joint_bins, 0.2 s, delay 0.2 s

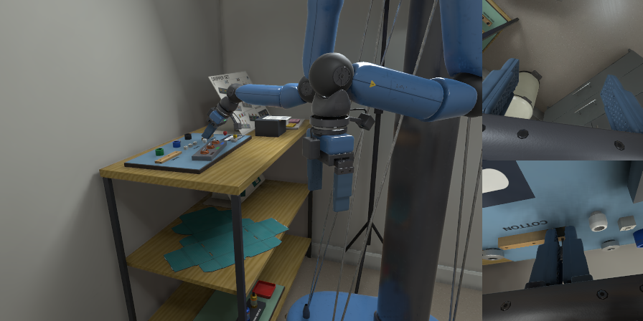R joints 52 -1 93 12 -54 -19, 415 -574 899, 52 -38 -77, 59 81 0, 9. L joints 0 -23 129 0 -106 0, 288 215 939, 0 0 -100, 0 100 0, 94. Torso joints 795. Base. Camera 578 749 1200, -21 -93 -30, -97 24 -5

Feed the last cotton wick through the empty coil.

128 128 128 128 128 128 0 128 128 128 128 128 128 255 128 128 128 128
